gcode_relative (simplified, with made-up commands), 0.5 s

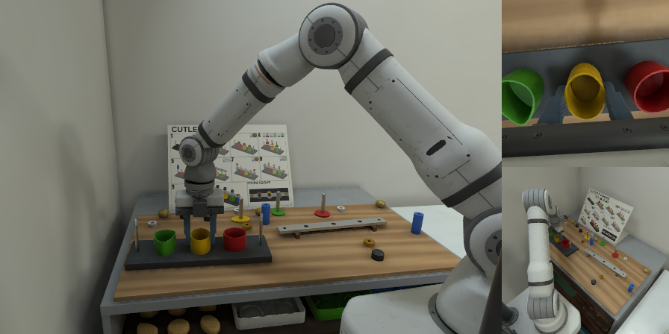R 466 417 59, 0 0 -100, -9 -100 0, 47. Base. Camera -292 488 469, 93 -24 -29, -24 -97 3

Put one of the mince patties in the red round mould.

G91 G1 X0.6 Y-0.5 Z-0.8 A0.0 B0.0 C0.0 S60.3
